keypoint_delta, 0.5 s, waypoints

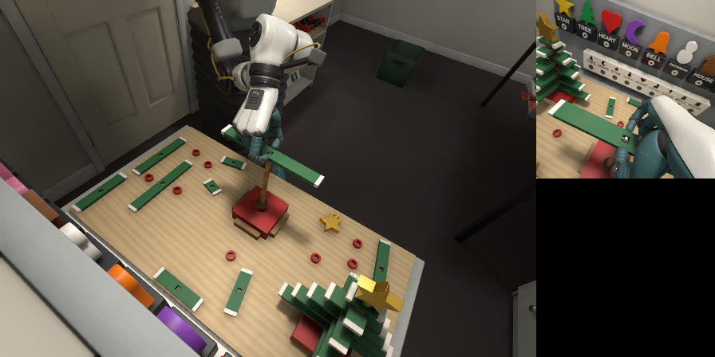R 46 392 387, 31 94 -16, -53 3 -85, 13, tips 18 27 107, 17 65 108, 6 45 63, -10 43 56, -22 42 51. Base. Camera 637, 8 77 64, 99 -11 0

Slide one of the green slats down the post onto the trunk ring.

R501620500492500489506499512t500511495i502487494m500500500r500500500l500500500 B500500500
